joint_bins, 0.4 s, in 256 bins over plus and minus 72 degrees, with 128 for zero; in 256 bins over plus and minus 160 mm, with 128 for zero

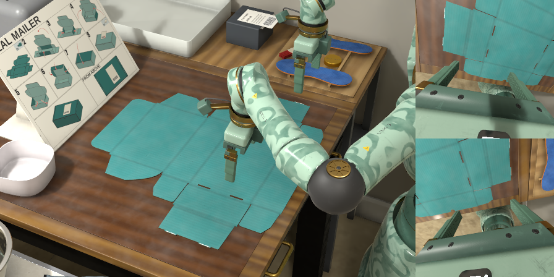R joints 110 19 -93 115 127 -104 136, 409 -25 174, 0 1 -100, -13 -99 -1, 110. L joints 86 67 -71 118 119 -105 78, 478 296 155, 10 -12 -99, -8 -99 11, 110. Torso joints 213. Base. Camera 168 1358 1101, 26 -73 -63, -94 -33 -1

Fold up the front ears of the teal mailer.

128 128 128 128 128 128 128 255 143 131 114 130 140 114 131 255 128 128 128 128
